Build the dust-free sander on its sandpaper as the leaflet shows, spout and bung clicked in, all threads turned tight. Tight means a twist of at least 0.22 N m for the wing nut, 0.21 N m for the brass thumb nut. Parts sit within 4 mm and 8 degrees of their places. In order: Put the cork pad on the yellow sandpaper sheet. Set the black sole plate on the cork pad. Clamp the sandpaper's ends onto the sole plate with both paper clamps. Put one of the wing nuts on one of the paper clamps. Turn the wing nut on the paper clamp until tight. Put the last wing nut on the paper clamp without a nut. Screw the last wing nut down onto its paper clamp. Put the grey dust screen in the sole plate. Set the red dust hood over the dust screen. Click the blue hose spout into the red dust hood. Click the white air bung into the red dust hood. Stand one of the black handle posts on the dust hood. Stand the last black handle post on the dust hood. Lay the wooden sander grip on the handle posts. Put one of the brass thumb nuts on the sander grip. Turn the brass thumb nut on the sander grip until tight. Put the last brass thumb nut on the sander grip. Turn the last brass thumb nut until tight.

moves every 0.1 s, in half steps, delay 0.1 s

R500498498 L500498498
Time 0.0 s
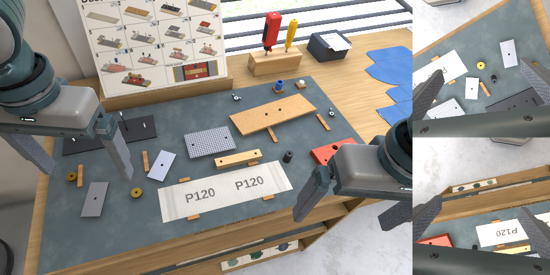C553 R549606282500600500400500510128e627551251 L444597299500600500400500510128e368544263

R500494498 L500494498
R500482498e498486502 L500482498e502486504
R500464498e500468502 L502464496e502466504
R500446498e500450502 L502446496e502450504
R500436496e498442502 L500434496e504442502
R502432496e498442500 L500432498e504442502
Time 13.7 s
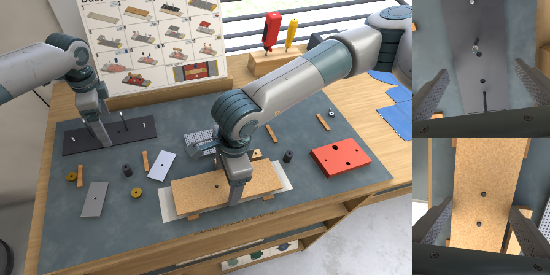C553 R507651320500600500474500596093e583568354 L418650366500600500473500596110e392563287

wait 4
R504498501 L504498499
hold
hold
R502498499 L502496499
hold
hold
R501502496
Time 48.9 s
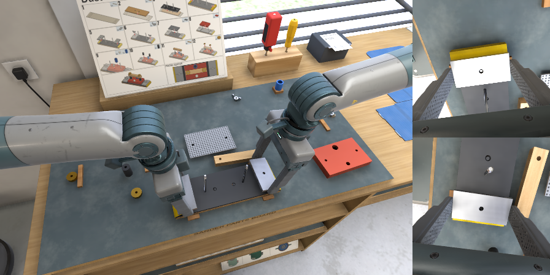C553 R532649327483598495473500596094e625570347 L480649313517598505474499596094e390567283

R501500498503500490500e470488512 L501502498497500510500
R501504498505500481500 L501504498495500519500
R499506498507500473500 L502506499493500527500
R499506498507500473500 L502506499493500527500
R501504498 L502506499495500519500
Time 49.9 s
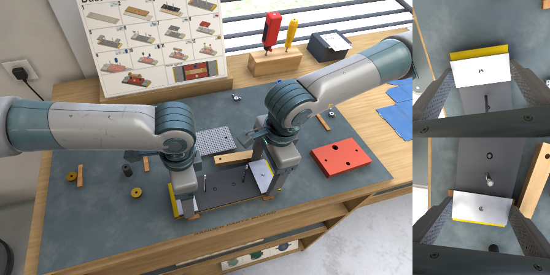C553 R532652327500600500473500596094e611568352 L480651313500600500474500596094e400567294

hold
hold
R500500500502500499514 L501500498500500500514
hold
hold
R501498498500500500500
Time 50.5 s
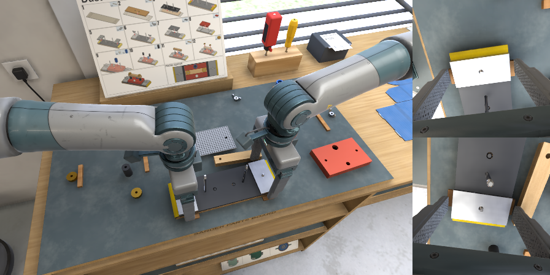C553 R532652327500600500473500596108e611569352 L480652313500600500474500596108e400567294

R501496496 L501496498
R501484498 L501486498
R499468502500500500495 L498472506
R496446522500506500500 L496464536
R493436548500516500486 L494462575
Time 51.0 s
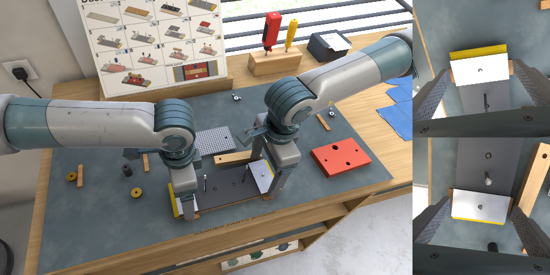C553 R532649328500600500473500596103e611567352 L480649314500600500474500596108e399566294

R486454594500532500500 L491460616
R480482633500546500486e501482502 L487456644500500500497e533460532
R476504660500554500500e489494503 L487454660502500501497
R476512670502558501486e474504505 L486452664
R475514672502558501500e463510506 L486452664
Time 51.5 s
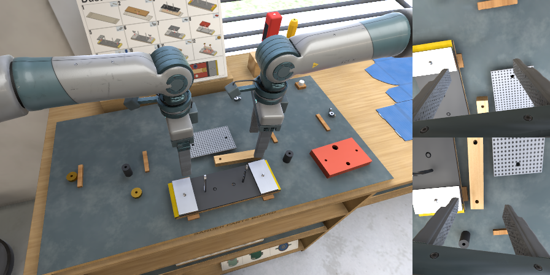C553 R528643352501600499501501600062e612562352 L477641341500600499474501597105e404558299

R475514672502558501486e448512508 L485452660
R475514672502558501500e431514510 L486456646
R474514667504558501491e421512509 L488462625
R477512651504552501500 L491470593
R481510628504544499496 L493480562
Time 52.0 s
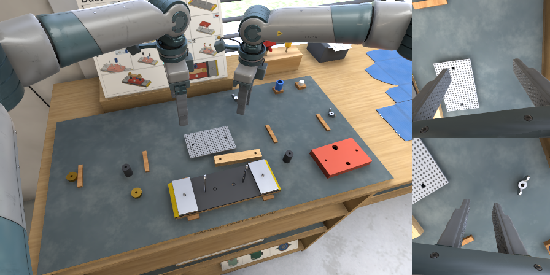C553 R522646389500600498543502590038e600564354 L475632373500600499474501596105e417553309

R487506592504532499500 L496488530
R492504560504522499500
R495502532
L501498498
hold
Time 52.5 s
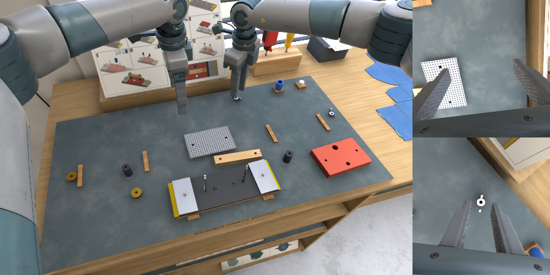C553 R520648405500600499560501580034e587565355 L474630379500600500474500596105e422552311

hold
hold
R501506498
R499514498502498501500
R499524496502496501500
R499530496502494501500
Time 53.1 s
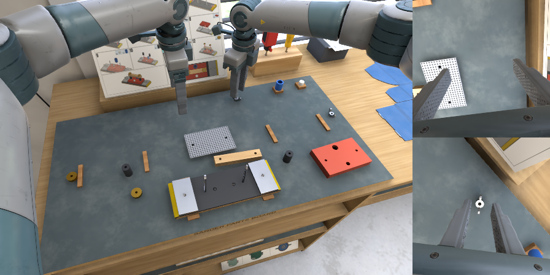C553 R520649406500600500560500580034e587566355 L474630379500600501474499596105e422553311

R499528496
R499522498
hold
hold
hold
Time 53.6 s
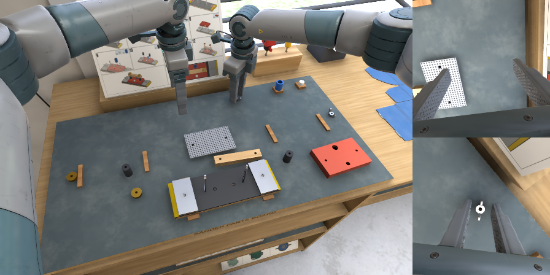C553 R520655406500600500557500582034e586569354 L474630379500600501474499596105e422553311

R501498496500500500473
hold
hold
hold
R501498498
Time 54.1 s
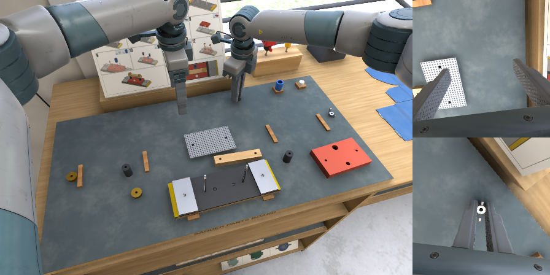C553 R520655405500600500557500582014e586569354 L474630379500600501474499596105e422553311

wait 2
R501486498 L490498499
R499472496500498500500 L476498504
R494456484500484500500 L450498509
R485452465500464500500 L426498511
R470462438500432500500 L409498514
R456478413500404500500 L409498514
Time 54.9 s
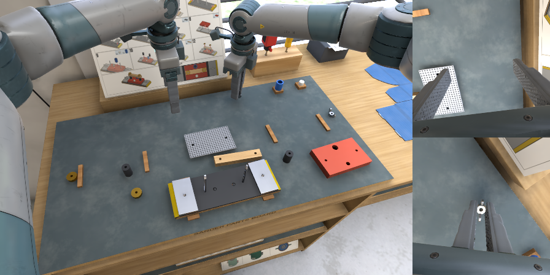C553 R519649403500600501550499586014e588566355 L467630381500600500474500596105e419553310

R447490392498380499500 L424498512
R443492383498368499500 L448498508500500500500
R443492378498360499500 L472498503
R441492376498358499500
R441492376498358499500
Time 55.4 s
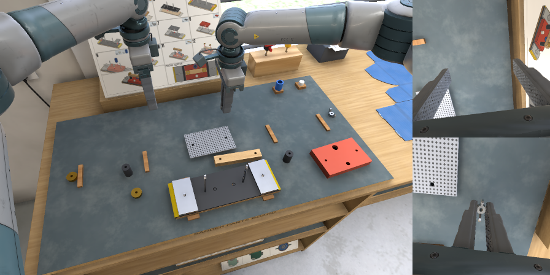C553 R508646382500600501468499595014e588564355 L452630383500600500474500596105e414554307

R439494375498358499500
R441494376498358499500
R439494375498358499500e441492496
R441494376498358499500e433490494
R441492376498358499500
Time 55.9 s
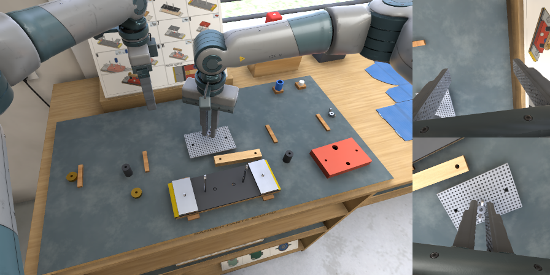C553 R495645356500600500402500518014e579563355 L452630383500600500474500596105e414554307

R442494374500358500500 L501498498
R441492376500360500500
R443494383500366500500
R448494390498374499500
R456494405498392499500
